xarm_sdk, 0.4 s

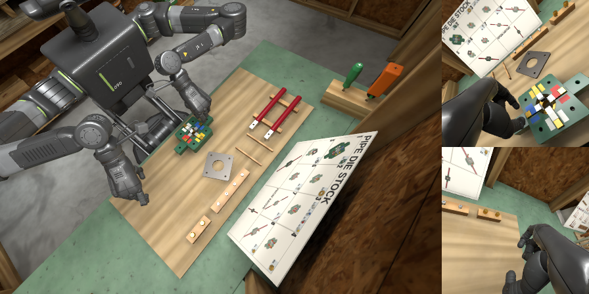R 508 -242 149, 0 1 -100, 87 -50 0, 30, tips 16 15 108, 16 76 108, 7 43 75, -10 40 66, -21 39 60. L 442 60 84, 1 1 -100, -100 6 -1, 8, tips 15 -30 124, 15 -62 126, 6 -45 63, -10 -43 56, -22 -41 51. Base. Camera 819 -164 742, -33 25 -91, 76 64 -10
right.set_servo_cartesian([507.6, -241.7, 148.6, -179.8, -0.4, 60.0])
right.set_gripper_position(262)
right.move_thumb(16.4, 15.2, 107.6)
right.move_index(16.1, 75.9, 107.9)
right.move_middle(6.5, 43.5, 74.5)
right.move_ring(-9.8, 40.4, 65.8)
right.move_little(-21.1, 38.8, 59.9)
left.set_servo_cartesian([442.2, 60.5, 84.5, -179.2, 0.5, -93.4])
left.set_gripper_position(74)
left.move_thumb(15.3, -30.0, 124.4)
left.move_index(15.3, -61.6, 125.6)
left.move_middle(6.3, -45.2, 63.0)
left.move_ring(-10.0, -43.1, 56.1)
left.move_little(-21.9, -41.2, 51.3)
base.move(0.0, 0.0, 0.0)

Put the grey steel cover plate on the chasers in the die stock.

right.set_servo_cartesian([507.2, -240.1, 149.2, -179.8, -0.3, 60.0])
right.set_gripper_position(223)
right.move_thumb(16.6, 18.8, 106.2)
right.move_index(16.2, 74.3, 107.7)
right.move_middle(5.5, 43.5, 74.5)
right.move_ring(-9.8, 40.4, 66.8)
right.move_little(-21.1, 39.8, 59.9)
left.set_servo_cartesian([457.1, 141.4, 120.6, -180.0, -0.2, -113.1])
left.set_gripper_position(184)
left.move_thumb(15.3, -21.6, 124.3)
left.move_index(14.8, -71.4, 125.7)
left.move_middle(6.3, -45.2, 71.2)
left.move_ring(-9.9, -39.3, 64.3)
left.move_little(-21.6, -39.7, 57.0)
base.move(0.0, -0.1, 0.0)
